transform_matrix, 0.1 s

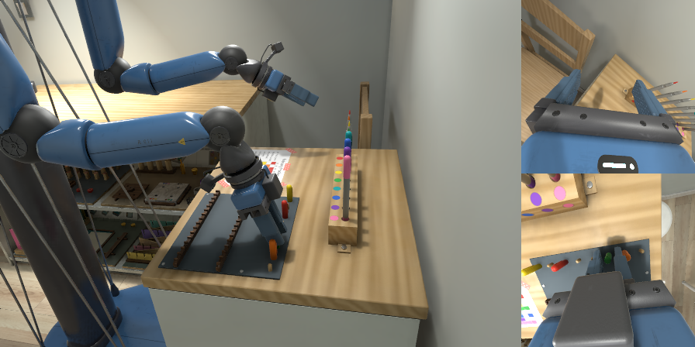R 543 -128 837, 34 1 -94, 1 -100 -1, 24. L 551 309 950, 82 18 -54, 38 -88 29, 94. Base. Camera 676 -674 1273, -24 85 -48, 97 22 -9
right matrix: 0.940 0.007 0.342 0.543 0.004 -1.000 0.010 -0.128 0.342 -0.008 -0.939 0.837; gripper: 0.024
left matrix: 0.425 0.383 0.821 0.551 0.445 -0.877 0.179 0.309 0.788 0.290 -0.543 0.950; gripper: 0.094
base: 0.000 0.000 0.000

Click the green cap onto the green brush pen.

right matrix: 0.939 0.008 0.344 0.543 0.005 -1.000 0.010 -0.128 0.344 -0.008 -0.939 0.834
left matrix: 0.424 0.383 0.821 0.551 0.446 -0.877 0.179 0.309 0.788 0.290 -0.543 0.950
